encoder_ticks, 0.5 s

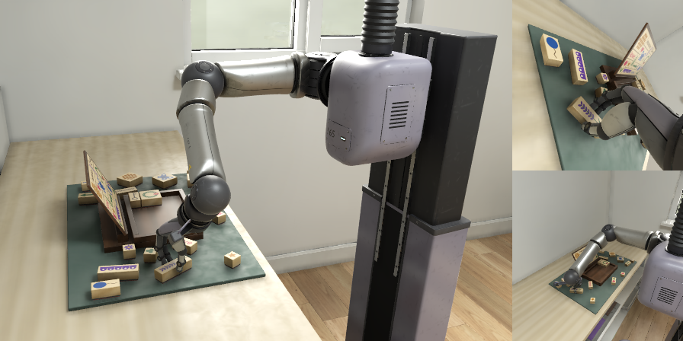R joints 92 11 59 92 -108 -91 151, 474 -29 35, 0 0 -100, 41 -91 0, 23, tips 13 20 105, 20 56 105, 5 55 106, -8 34 56. Torso joints 740. Base. Camera 702 812 580, -41 -84 -37, -90 43 3
3099,2172,2720,3092,816,1009,3763,23,13,20,105,20,56,105,5,55,106,-8,34,56,740,0,0,2048

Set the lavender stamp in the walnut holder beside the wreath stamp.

3098,2172,2720,3092,816,1009,3763,7,13,28,103,19,53,104,5,50,104,-8,34,52,740,0,0,2048
